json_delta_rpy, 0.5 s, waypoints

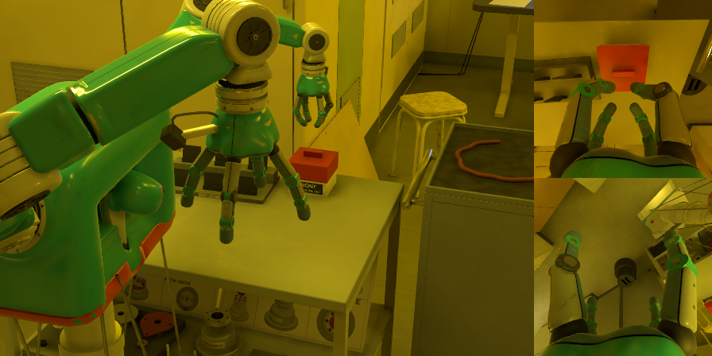R 418 -311 1355, 0 0 -100, -1 100 0, 126, tips 0 -73 123, 72 0 123, 0 72 123, -72 0 123. L 286 721 1071, 1 0 -100, 78 63 1, 32, tips 0 23 123, 23 0 123, 0 -23 123, -23 0 123. Base. Camera 664 -1104 1777, -24 87 -42, 97 26 -1

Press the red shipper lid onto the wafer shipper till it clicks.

{"done": true}
